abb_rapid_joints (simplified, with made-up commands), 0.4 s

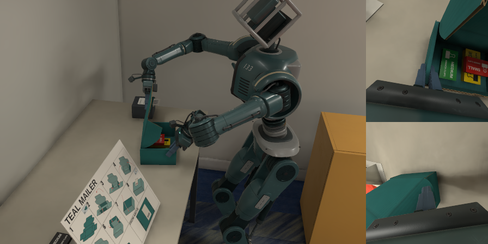R joints 84 52 -96 87 113 -60 28, 518 -205 144, 6 50 -86, -1 -86 -50, 0. L joints 78 27 -114 119 28 -78 107, 423 67 62, 59 -3 -81, -4 -100 0, 9. Torso joints 427. Base. Camera 502 1428 986, -9 -87 -49, -100 8 3
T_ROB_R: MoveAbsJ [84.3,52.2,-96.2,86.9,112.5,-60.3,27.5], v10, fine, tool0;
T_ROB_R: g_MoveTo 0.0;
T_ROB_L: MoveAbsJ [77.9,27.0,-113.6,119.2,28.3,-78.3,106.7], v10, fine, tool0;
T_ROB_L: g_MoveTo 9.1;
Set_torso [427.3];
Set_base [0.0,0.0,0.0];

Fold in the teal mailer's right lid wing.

T_ROB_R: MoveAbsJ [87.2,55.9,-101.9,110.2,81.7,-46.6,53.6], v300, fine, tool0;
T_ROB_L: MoveAbsJ [76.7,26.8,-114.2,117.4,28.3,-77.1,107.1], v30, fine, tool0;
T_ROB_L: g_MoveTo 0.0;
Set_torso [426.3];
